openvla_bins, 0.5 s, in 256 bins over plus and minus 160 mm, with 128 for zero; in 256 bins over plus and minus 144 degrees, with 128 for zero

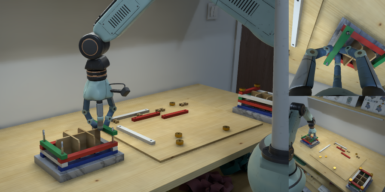R -137 89 1152, 3 95 32, -76 23 -61, 18, tips 0 -20 148, 12 10 145, -12 10 145. Base. Camera 514, 1 -96 -28

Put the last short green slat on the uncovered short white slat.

128 145 132 128 128 128 5 128 128 128 128 128 128 128 128 128 128 128 128
